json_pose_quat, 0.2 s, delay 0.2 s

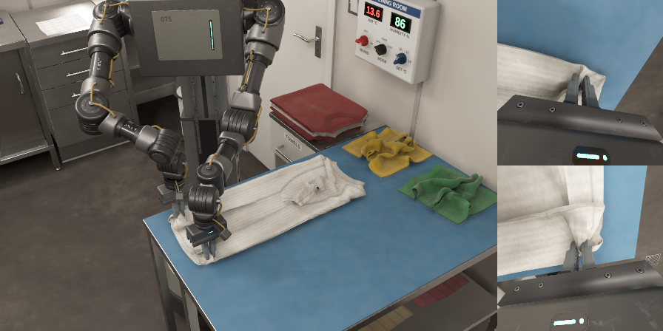R 447 -36 837, 1 0 -100, 55 -84 1, 8. L 630 83 837, 0 -1 -100, 55 -84 1, 8. Base. Camera 1753 306 1959, -81 -7 -58, -5 100 -4
{"right": {"position": [0.447, -0.036, 0.837], "rotation": [0.001, 0.958, 0.286, 0.004], "gripper": 0.008}, "left": {"position": [0.630, 0.083, 0.837], "rotation": [0.004, 0.958, 0.287, 0.000], "gripper": 0.008}, "base": [0.000, 0.000, 0.000]}

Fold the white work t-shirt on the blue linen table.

{"right": {"position": [0.445, -0.033, 0.834], "rotation": [-0.001, 0.958, 0.288, 0.002], "gripper": 0.007}, "left": {"position": [0.627, 0.087, 0.832], "rotation": [0.000, 0.958, 0.287, -0.003]}}
